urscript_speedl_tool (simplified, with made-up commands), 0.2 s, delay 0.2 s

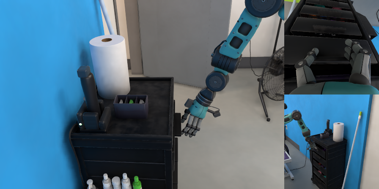R 127 636 783, -49 87 -3, 7 0 -100, 66, tips 0 -41 122, 19 39 123, 0 39 123, -19 40 123. Camera 1380, -4 52 85, 100 7 0

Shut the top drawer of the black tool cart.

speedl(in_tool([-0.011, -0.003, 0.008, 0.00, 0.00, 0.00]), a=5)
rq_move(96)
set_thumb([0.000, 0.000, 0.000])
set_index([0.000, 0.000, 0.000])
set_middle([0.000, 0.000, 0.000])
set_ring([0.000, 0.000, 0.000])
